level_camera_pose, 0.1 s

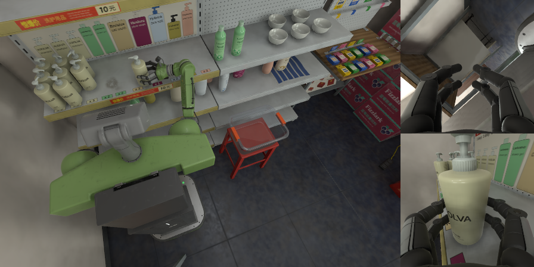R -320 759 782, -98 18 4, 4 0 100, 65, tips 18 -42 146, 18 39 146, -18 39 146, -18 -42 146. L -416 1411 68, 20 19 -96, 65 71 27, 20, tips 18 18 146, 18 -18 147, -18 -18 147, -18 18 147. Base. Camera 1863, 0 88 47, 100 0 0
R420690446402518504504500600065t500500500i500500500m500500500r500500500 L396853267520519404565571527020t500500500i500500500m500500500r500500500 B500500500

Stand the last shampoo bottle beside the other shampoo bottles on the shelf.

R420689445402518504504500600050t500525495i500463489m500463489r500536490 L396853267520519404565571527019i500501500
